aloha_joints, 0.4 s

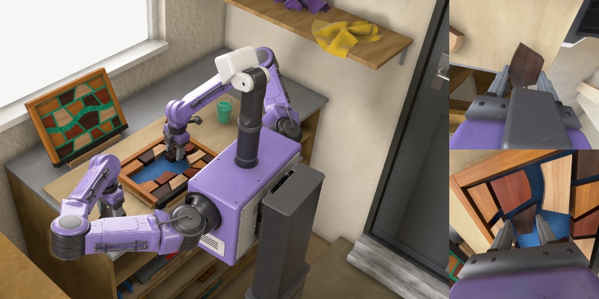R joints 121 44 44 114 -67 -69 2, 480 -204 52, 13 -4 -99, -97 18 -13, 49. L joints 106 56 68 122 -59 -93 -1, 421 188 84, 0 0 -100, -100 5 0, 60. Torso joints 755. Base. Camera -550 1019 1457, 42 -63 -65, -81 -59 5
[1.845, 0.976, 1.188, 2.127, -1.035, -1.624, -0.017, 0.64, 2.104, 0.761, 0.775, 1.985, -1.167, -1.213, 0.037, 0.52, 0.755, 0.000, 0.000, 0.000]

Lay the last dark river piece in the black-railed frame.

[1.866, 0.930, 1.216, 2.116, -0.979, -1.656, 0.026, 0.60, 2.146, 0.746, 0.729, 2.006, -1.198, -1.192, 0.290, 0.52, 0.755, 0.000, 0.000, 0.000]
